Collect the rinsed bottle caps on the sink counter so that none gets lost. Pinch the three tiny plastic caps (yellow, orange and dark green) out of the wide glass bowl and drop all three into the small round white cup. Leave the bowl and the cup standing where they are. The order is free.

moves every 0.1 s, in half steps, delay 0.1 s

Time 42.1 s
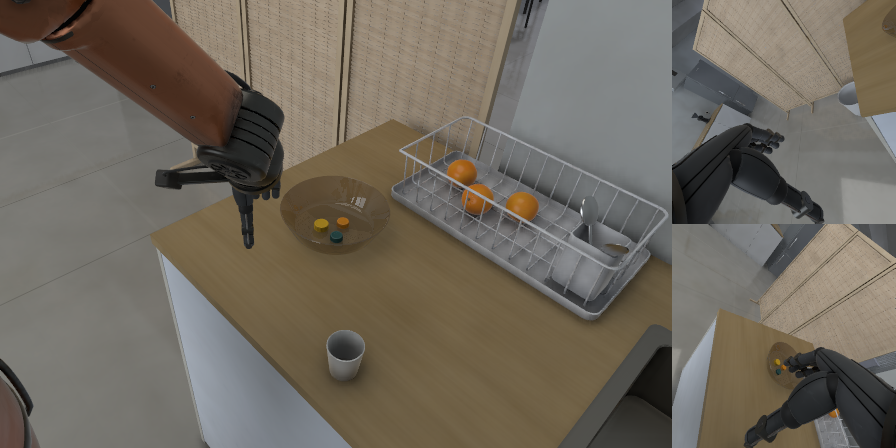C541 R478615385499600500501500600080t513490603i518589604m503590605r489590602e442516322 L368615418499600500499500400081t513510603i518411604m503411605r489410602e331515350

hold
Rm500499500
Ri498500500m500484499r500491501
Ri496500500m500463488r500464495
Ri496500500m501453468r502447473
Ri497500500m502465463r502457456
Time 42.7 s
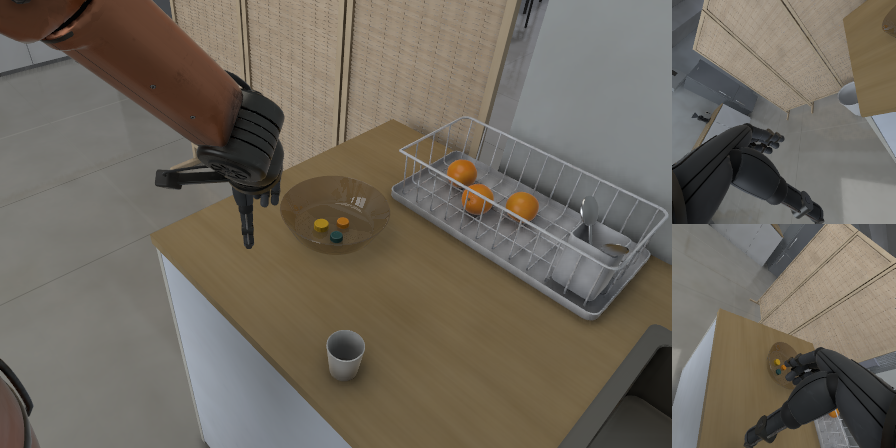C541 R478615385499600500501500600073t513490603i515589604m503561599r489565601e442516322 L368615418499600500499500400081t513510603i518411604m503411605r489410602e331515350

Rr502481464
Rm501496489r501496482
Rm500499495r500499494
Rt500501500i500499500m500500496r500500495
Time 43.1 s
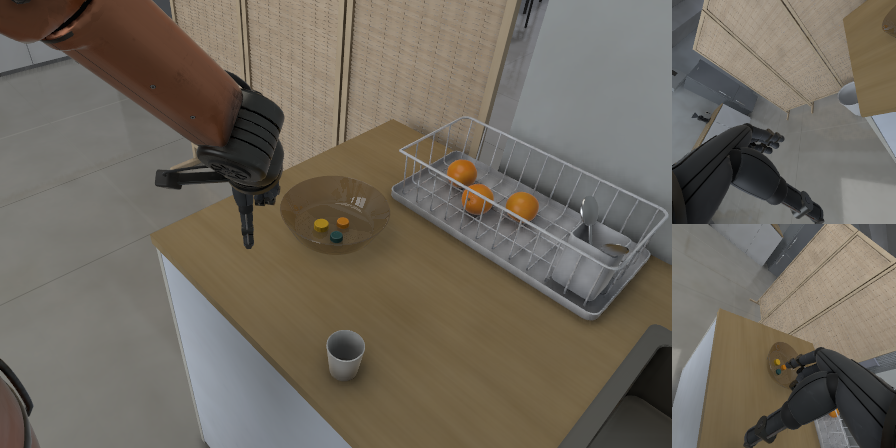C541 R478615385499600500501500600060t513489603i513589604m505536566r492533560e442516322 L368615418499600500499500400081t513510603i518411604m503411605r489410602e331515350

R502504510t500512501i500489501
R507514525500502500500t500515501i500485501r500501498
R514526546500508500500t500514501i500485501
R519536566500514500500t500509500i500497500
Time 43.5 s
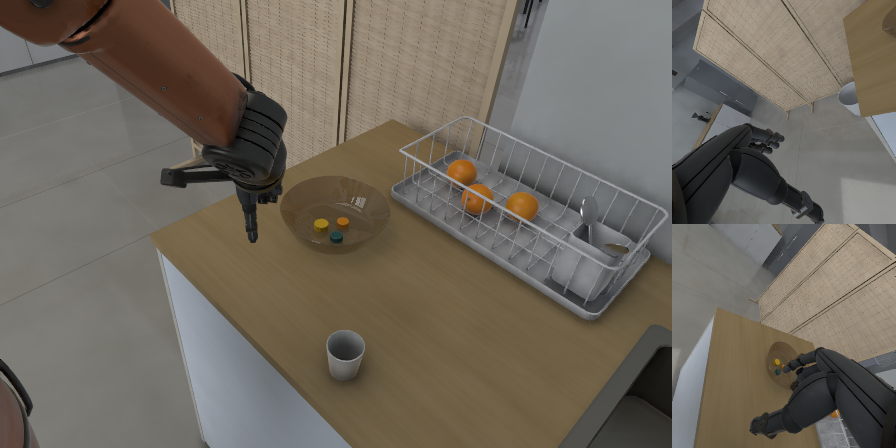C541 R479618389499600500503500600042t513502605i513576605m505536563r491534556e444517323 L368615418499600500499500400081t513510603i518411604m503411605r489410602e332515350

R521544581500518500500t500513500i500487500m500500498r500500499
R524548588502522499500t500505500i500496500m500500499r501500500
R525550590502522499500t501516498i501483498m500500499r500500499
R525548590499522498500t500498500i500502500m500500501r500500501
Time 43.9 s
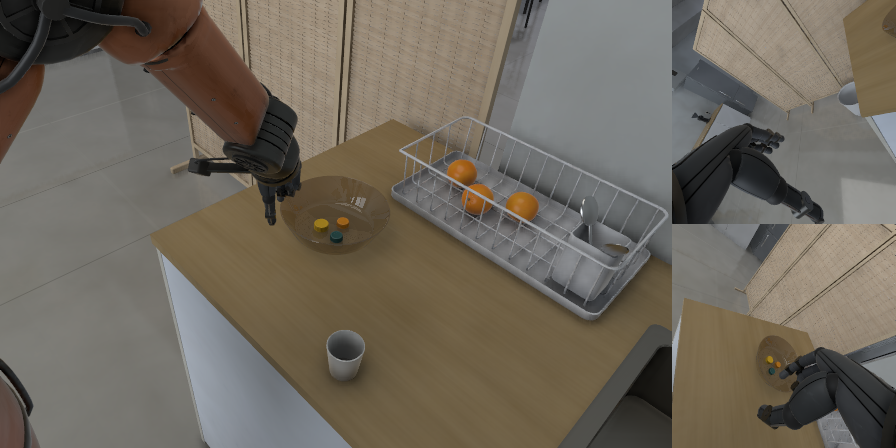C541 R484628406499600500517500599026t513512605i513566605m505536562r492534555e454524335 L368615418499600500499500400081t513510603i518411604m503411605r489410602e332515350

R526548592499522498500
R525548594502522499500
R526548593502522499500
R527550591502524499500
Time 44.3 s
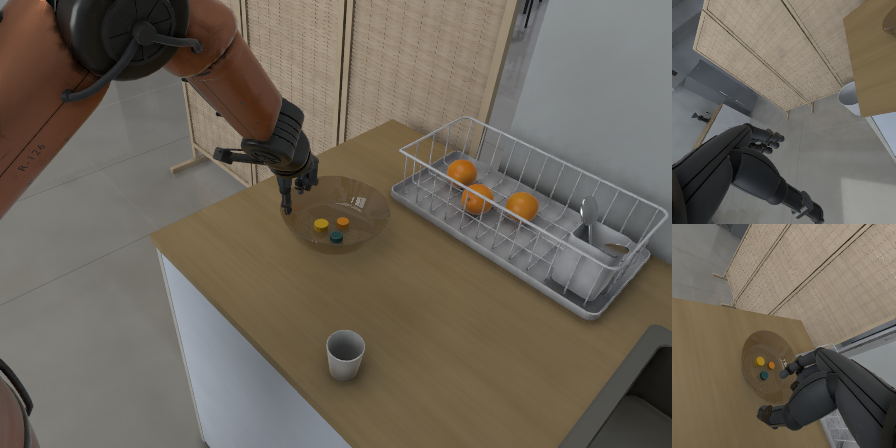C541 R489639426499600500533501595028t513511605i513568605m505536562r492534556e459536353 L368615418499600500499500400081t513510603i518411604m503411605r489410602e332515350

R526550592501524497500e460568606
R526550592499522498500e445580608
R525552590501522497500e441596603
R524560583502522499500e442614590
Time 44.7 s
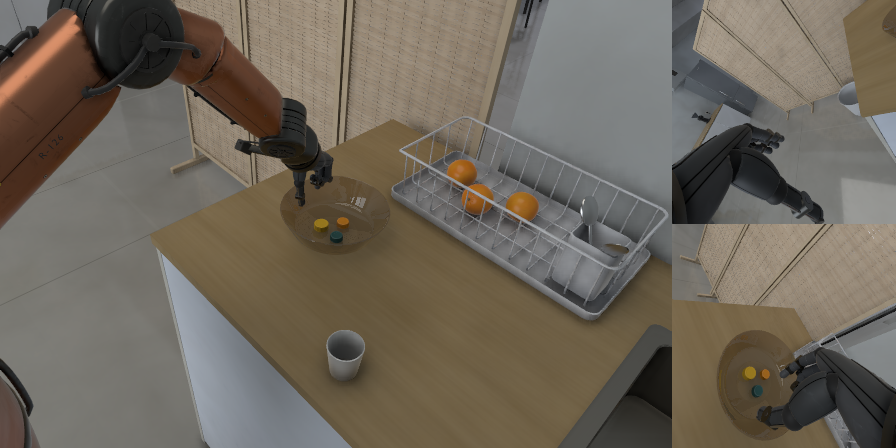C541 R495650446499600499548501588029t513511605i513568605m505536563r492534556e450551376 L368615418499600500499500400081t513510603i518411604m503411605r489410602e332515350

R520562570502518499500e456618568
R513560553501514497500e476608544
R509550535502510499500e486584522
R506538519e498560510
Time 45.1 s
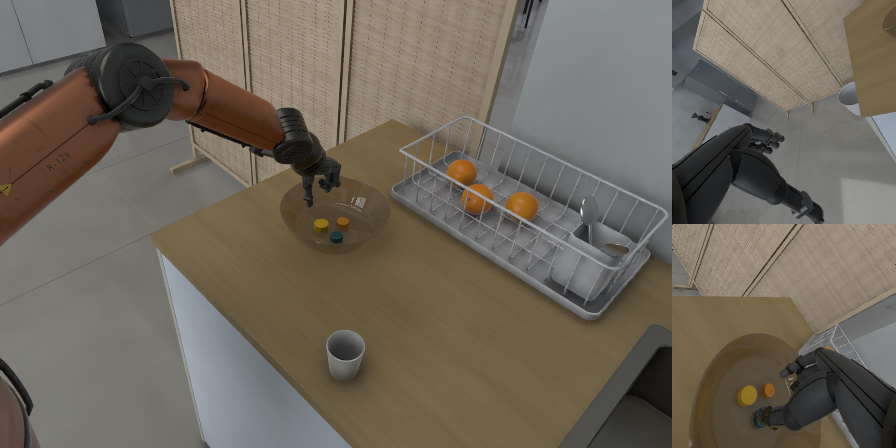C541 R498664460500600499559501581029t513510605i513568605m505536563r492534556e440575391 L368615418499600500499500400081t513510603i518411604m503411605r489410602e332515350

R504522509e503534503
Re504510498
hold
hold
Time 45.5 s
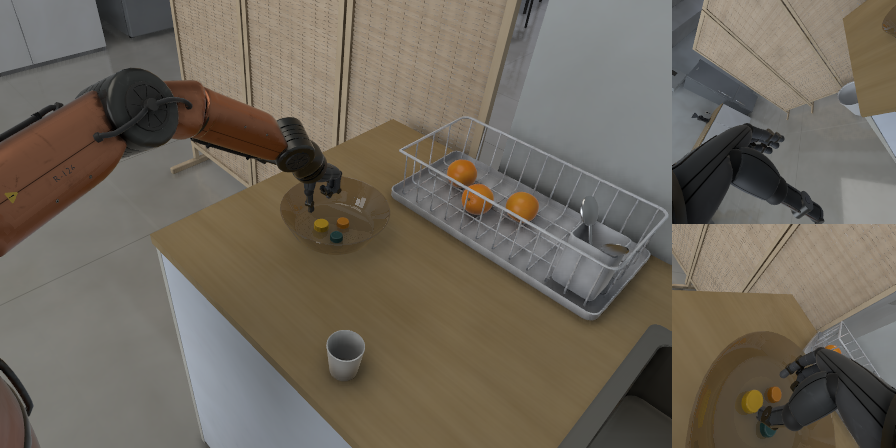C541 R499668461500600500560500580029t513510605i513568605m505536563r492534556e440584392 L368615418499600500499500400081t513510603i518411604m503411605r489410602e332515350

R499504498
R501520497
R502538495
R502552495
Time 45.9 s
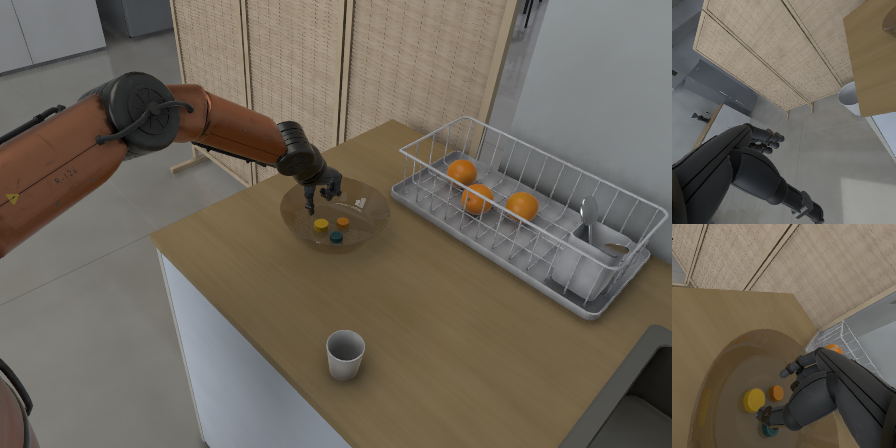C541 R499671461500600500560500580029t513510605i513568605m505536563r492534556e441585392 L368615418499600500499500400081t513510603i518411604m503411605r489410602e332515350

R501556497
R501548497
R501532497
R500514500
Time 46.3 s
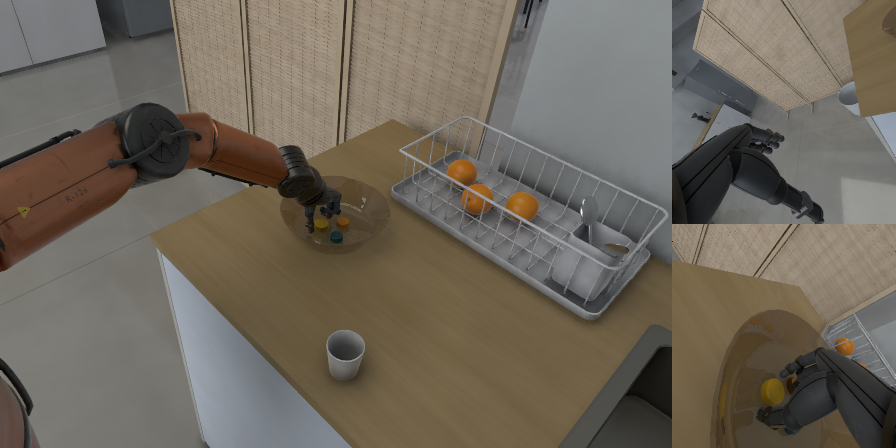C541 R499682460500600500560500580029t513510605i513568605m505536563r492534556e442594391 L368615418499600500499500400081t513510603i518411604m503411605r489410602e332515350

R500504500
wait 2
R502502499
R504502500t500506500i500494500
Rt500503500i500497500r500500499
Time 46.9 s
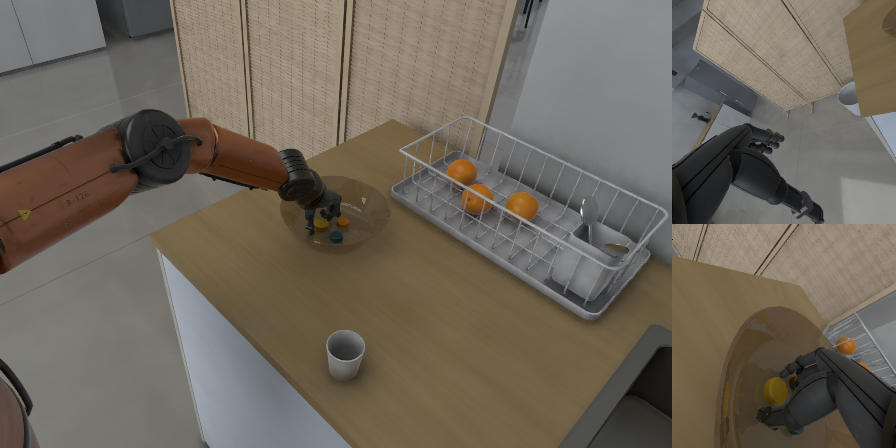C541 R500683460500600500560500580029t513510605i513568605m505536563r492534556e443596391 L368615418499600500499500400081t513510603i518411604m503411605r489410602e332515350

R502502499t500510499i500491499m500500498r500500498
Rt501517497i501485497m500500497r500500497
R502500499t501519496i502483496
R500488500t501516496i502486496m500500497r500500498
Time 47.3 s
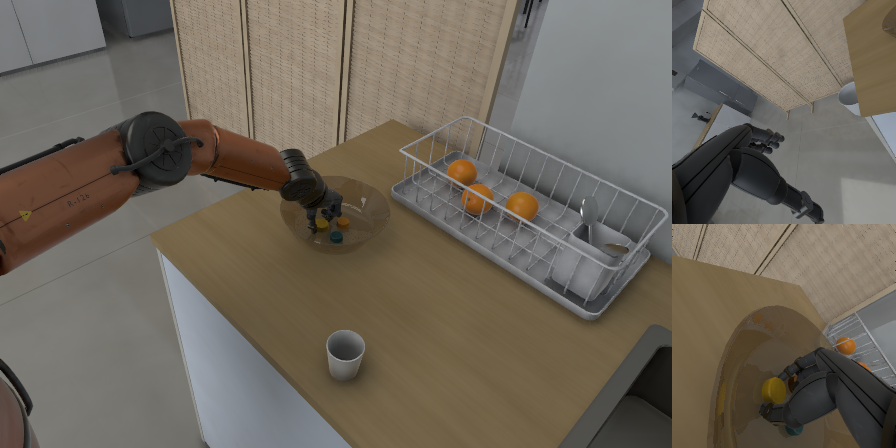C541 R500683460500600500560500580017t513518604i513559605m505536561r492534554e443597391 L368615418499600500499500400081t513510603i518411604m503411605r489410602e332515350

R499470498r500500498
R499444498i501486497m500500497r500500498
R502428490500502500500r500500498
R505418472500506500500i501485496m500500497r500500498e496402495
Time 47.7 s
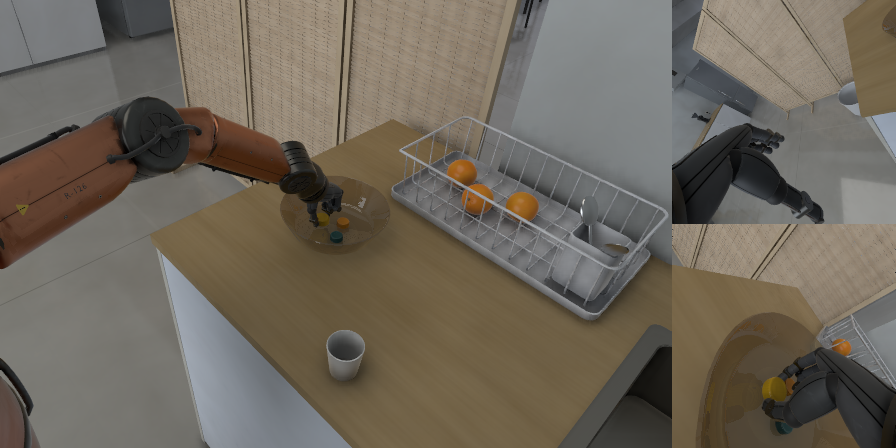C541 R500677460500600500560500580015t513520604i513558605m505537558r492534552e442590391 L368615418499600500499500400081t513510603i518411604m503411605r489410602e332515350

R509418446500510500500e503386483
R512440420500512500500m500500498r500500498e523388463
R513466402498512501500e552400440
R514488395498512501500m500501498r500501498
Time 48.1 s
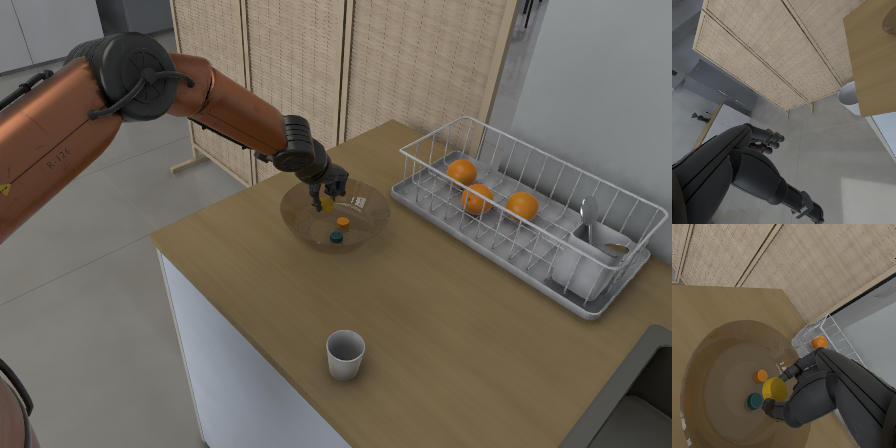C541 R502661450500600501565499576015t513520604i512558605m505537555r492534549e444568387 L368615418499600499499499400081t513510603i518411604m503411605r489410602e331515350

R514498395498512501500
R514498395498512501500
R511496397500510500500e564468408
R511496397501510502500r500501499
